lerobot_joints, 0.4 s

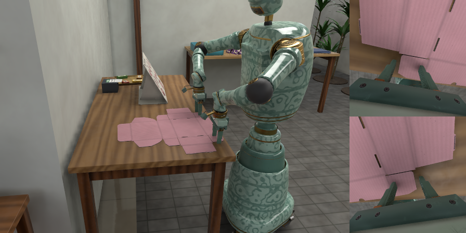R joints 79 44 -109 117 84 -75 98, 360 -161 16, -1 9 -100, 7 -99 -9, 60. L joints 79 47 -111 122 80 -76 108, 339 176 15, 1 -9 -100, 6 -99 9, 60. Torso joints 325. Base. Camera 702 1339 641, -12 -91 -40, -99 13 1
{"right_j1.pos": 79.3, "right_j2.pos": 43.6, "right_j3.pos": -109.5, "right_j4.pos": 117.2, "right_j5.pos": 84.4, "right_j6.pos": -75.2, "right_j7.pos": 98.0, "right_grip.pos": 54, "left_j1.pos": 78.6, "left_j2.pos": 47.3, "left_j3.pos": -111.1, "left_j4.pos": 122.3, "left_j5.pos": 79.7, "left_j6.pos": -75.6, "left_j7.pos": 107.9, "left_grip.pos": 54, "t1.pos": 325.2, "forward.pos": 0.0, "left.pos": 0.0, "turn_left.pos": 0.0}

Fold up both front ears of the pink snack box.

{"right_j1.pos": 78.5, "right_j2.pos": 42.0, "right_j3.pos": -109.1, "right_j4.pos": 116.3, "right_j5.pos": 84.1, "right_j6.pos": -74.6, "right_j7.pos": 98.4, "right_grip.pos": 54, "left_j1.pos": 77.7, "left_j2.pos": 45.8, "left_j3.pos": -110.7, "left_j4.pos": 121.3, "left_j5.pos": 79.0, "left_j6.pos": -74.6, "left_j7.pos": 108.2, "left_grip.pos": 54, "t1.pos": 324.2, "forward.pos": 0.0, "left.pos": 0.1, "turn_left.pos": 0.0}
